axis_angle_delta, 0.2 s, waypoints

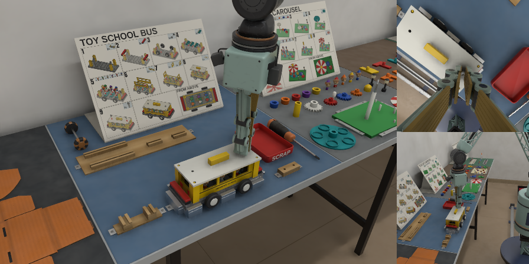R 412 -554 108, 0 -1 -100, -83 -55 0, 7. Base. Camera 860 -19 579, -44 -72 -54, -86 51 2

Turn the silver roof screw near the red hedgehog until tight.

position: 0.0 0.0 0.1; rotation: 0.02 0.00 -1.00 19.9; gripper: 0.0
base: 0.0 0.0 0.0
